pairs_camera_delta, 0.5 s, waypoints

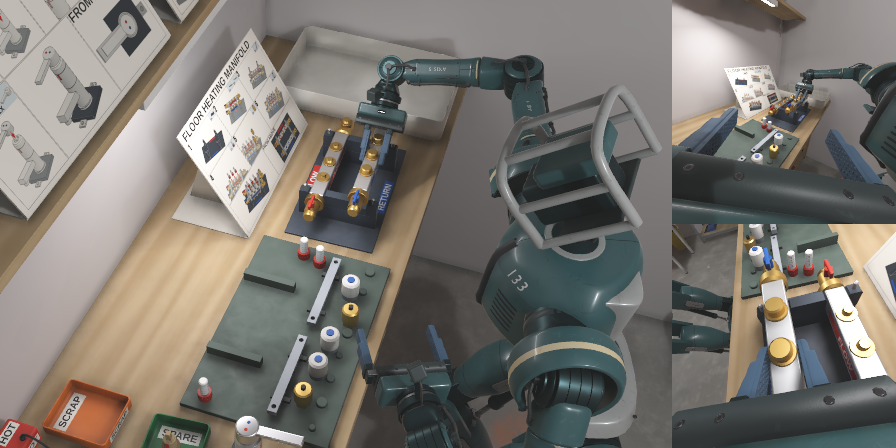R 84 -152 1936, -23 97 0, -96 -23 15, 34. L 99 183 1368, -19 -68 71, 97 -2 24, 110. Base. Camera 2241, 4 -67 -74

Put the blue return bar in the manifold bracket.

R: position x=-2 y=+26 z=+28 rotation rx=+0.1 ry=+0.1 rz=-0.1 grip=-34 | L: position x=+1 y=+0 z=-1 | base forward=+0 left=+0 turn_left=+0.0
